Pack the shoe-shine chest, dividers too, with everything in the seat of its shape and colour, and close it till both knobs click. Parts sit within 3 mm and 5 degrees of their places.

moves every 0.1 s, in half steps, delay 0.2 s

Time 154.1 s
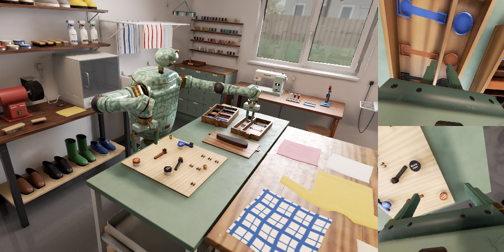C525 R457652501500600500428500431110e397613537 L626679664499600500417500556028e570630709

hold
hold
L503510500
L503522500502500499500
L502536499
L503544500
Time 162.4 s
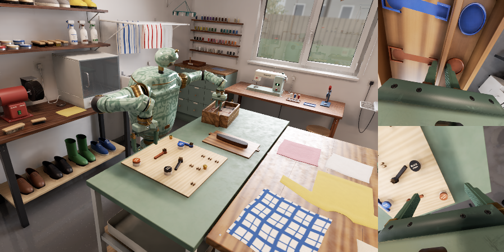C525 R457652501500600500428500431110e396613537 L573675708500600500410500545021e540620772

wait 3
L500486500
L498470501
L498448501
L500432500
L500440500
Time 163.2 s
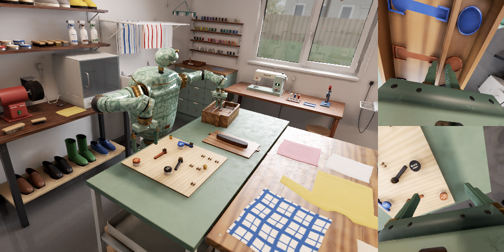C525 R457652501500600500428500431110e396613537 L573669708501600500410501544021e540620772

L500460500
L498480501
hold
hold
L500500500
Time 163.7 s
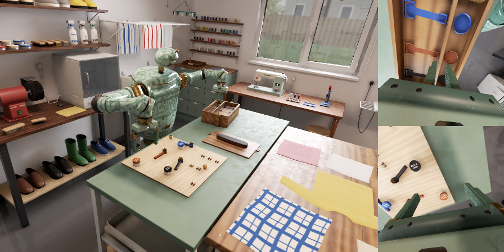C525 R457652501500600500428500431110e396613537 L573659708501600500410501545021e541619771

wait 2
B500499500
B500494499
B499486498
B499478497
B499472496
B499466496
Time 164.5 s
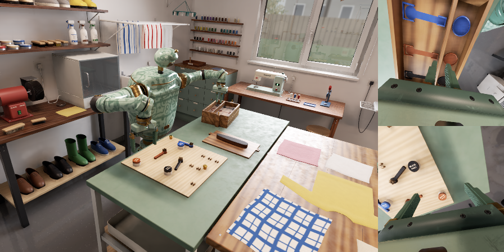C525 R455652499500600500428500431110e394613535 L571660705500600500411500545021e539619769

B498460495
B498454494
B498451494
B497448493
B497446493
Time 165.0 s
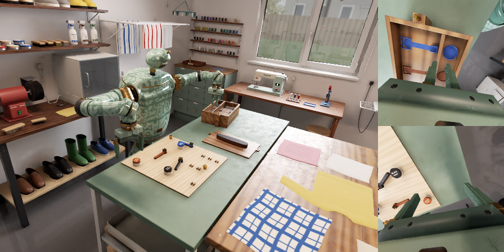C525 R438652481500600500426500432110e376613516 L558659684500600500412500547021e526619746

B498444493
B498445493
B497445493
B497448493
B498451493
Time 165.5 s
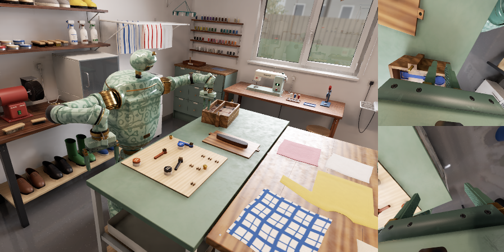C525 R415652457500600500424500434110e354613494 L541659657500600500413500549021e510619720

B498454494
B498460495
B499466496
B499472496
B499478497
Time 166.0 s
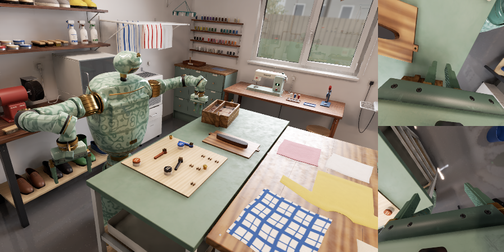C525 R395652438500600500423500436110e336613477 L525659635501600500414500551021e497619700

B499485498
B500492499
hold
hold
hold
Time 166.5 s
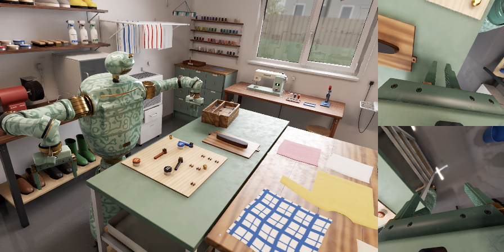C525 R388652431500600500422500437110e330613472 L519659627501600500414500552021e493619694

hold
hold
hold
L497504490500490500500
L495508476500476500503
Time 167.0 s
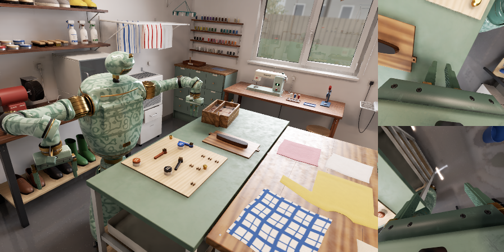C525 R388652431500600500422500437110e330613472 L520659627501600500414500552021e493619694

L491514457500460500500
L489520444500446500500
L489522437498438501500
L488522435498436501503
L486522436498438501500
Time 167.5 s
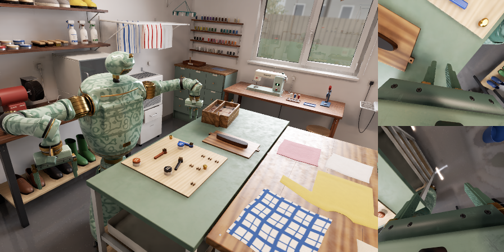C525 R388652431500600500422500437110e331613472 L518663617500600501402500519024e501621685

L488522435499438498500
L487522433499436498500
L488522435498436501503
L488522435498436501500
L488522435498436501500
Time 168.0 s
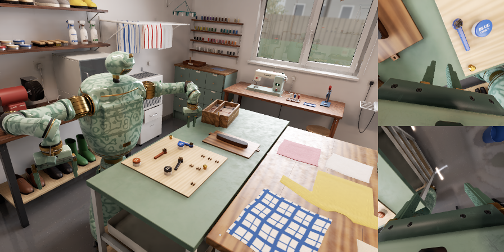C525 R388652431500600500422500437110e331613472 L515670599501600501408501460030e511623669

L488526435497438500500
L487528438497444500500
L490526455498458501500
L495520476498474501503
L498512494497488500500
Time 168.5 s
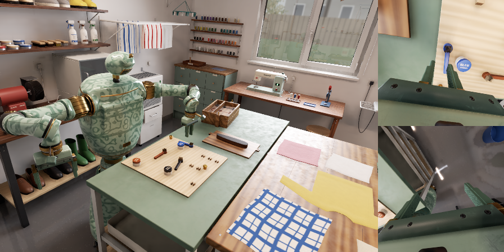C525 R388652431500600500422500437110e330613472 L511677581500600501444501417030e516625653

hold
hold
L500498500
hold
hold
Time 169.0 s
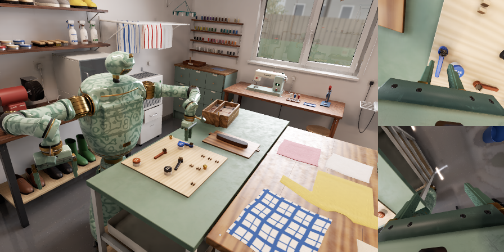C525 R388652431500600500422500437110e330613472 L511679579500600500451500413033e516625652

hold
L500510500
L500522500
L500536500503500500500
L500544500
L500536500
L498522501
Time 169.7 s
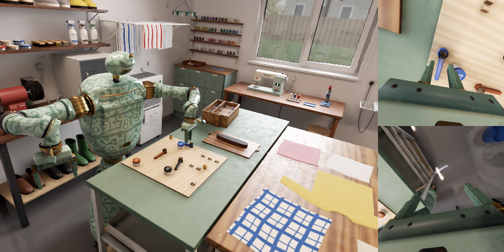C525 R388652431500600500422500437110e330613472 L511684579500600500451500413033e516628652

L498510501
hold
hold
L500498500500500500474
hold
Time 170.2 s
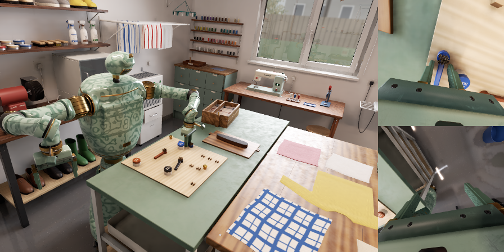C525 R388652431500600500422500437110e330613472 L511690579500600501451501413033e516631651

hold
hold
hold
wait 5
L500488503
L503474508
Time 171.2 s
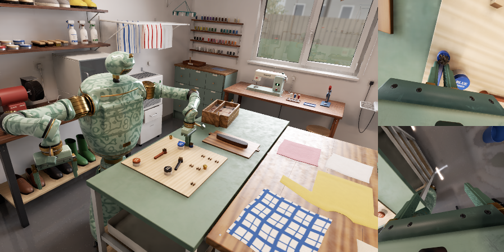C525 R388652431500600500422500437110e330613472 L511690579500600501451501413013e516631651

L517464527
L535458549
L550462573500498500500
L561466589
L567468597
